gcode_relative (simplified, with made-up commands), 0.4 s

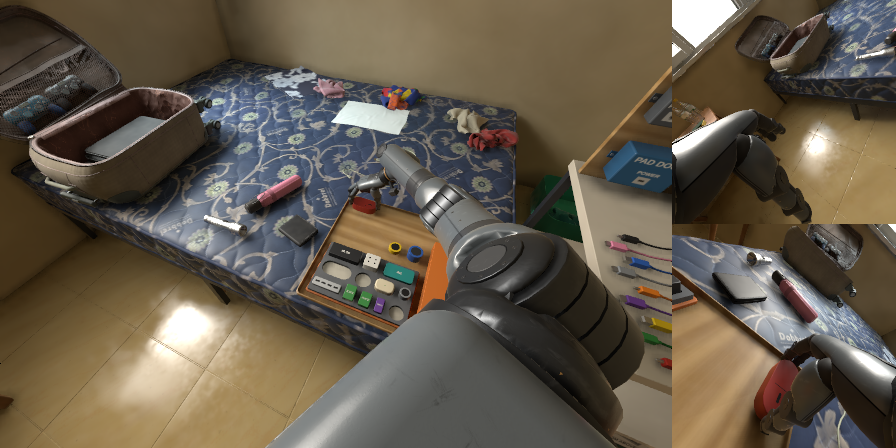R 578 -549 38, 0 0 -100, 87 49 0, 84, tips 17 -2 124, 28 97 125, 6 99 125, -13 40 64. L 419 439 333, 0 0 -100, -100 0 0, 96, tips 17 13 122, 29 -106 123, 6 -107 125, -18 -107 121. Base. Head -38 50. Camera 111 -48 723, 51 -40 -77, -62 -79 0

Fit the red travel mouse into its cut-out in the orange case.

T1 G91 G1 X-13.9 Y24.3 Z41.0 A0.0 B0.0 C0.0 S69.3
T1 M100 (thumb) -0.3 1.4 -0.6
T1 M100 (middle) 0.0 -1.3 -0.3
T1 M100 (ring) -0.1 0.0 -2.9
